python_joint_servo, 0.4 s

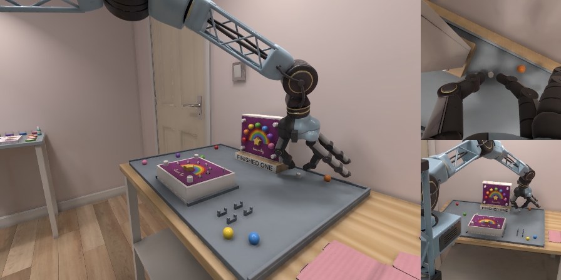R joints -3 77 -30 51 56 48 19, 1025 -103 63, 30 16 -94, 56 -83 4, 22, tips 0 -24 176, 30 125 157, 0 22 178, -30 124 157. Torso joints 614. Camera 521 -548 280, 39 90 -22, 92 -40 -1
arm.servo_j([-0.044, 1.341, -0.519, 0.896, 0.971, 0.844, 0.323])
arm.gripper.move(0.022)
arm.move_thumb(0.000, -0.024, 0.176)
arm.move_index(0.030, 0.125, 0.157)
arm.move_middle(0.000, 0.022, 0.178)
arm.move_ring(-0.030, 0.124, 0.157)
torso.move(0.614)

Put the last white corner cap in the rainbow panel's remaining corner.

arm.servo_j([-0.037, 1.364, -0.512, 0.874, 0.971, 0.836, 0.325])
arm.move_ring(-0.030, 0.125, 0.157)
